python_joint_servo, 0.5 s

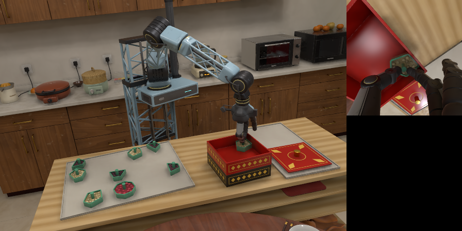R joints 29 51 46 87 -34 60 -94, 795 21 128, -5 9 -99, -48 87 10, 11, tips 0 -19 176, 30 102 174, 0 16 178, -30 94 176. Torso joints 483. Base. Camera 1674 -870 782, -79 47 -39, 54 84 -9
arm.servo_j([0.509, 0.896, 0.808, 1.526, -0.599, 1.043, -1.646])
arm.gripper.move(0.011)
arm.move_thumb(0.000, -0.019, 0.176)
arm.move_index(0.030, 0.102, 0.174)
arm.move_middle(0.000, 0.016, 0.178)
arm.move_ring(-0.030, 0.094, 0.176)
torso.move(0.483)
base.move(0.000, 0.000, 0.000)

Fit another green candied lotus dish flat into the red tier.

arm.servo_j([0.667, 0.794, 0.868, 1.671, -0.588, 1.058, -1.729])
arm.gripper.move(0.020)
arm.move_thumb(0.000, -0.023, 0.176)
arm.move_index(0.030, 0.118, 0.163)
arm.move_middle(0.000, 0.021, 0.178)
arm.move_ring(-0.030, 0.119, 0.162)
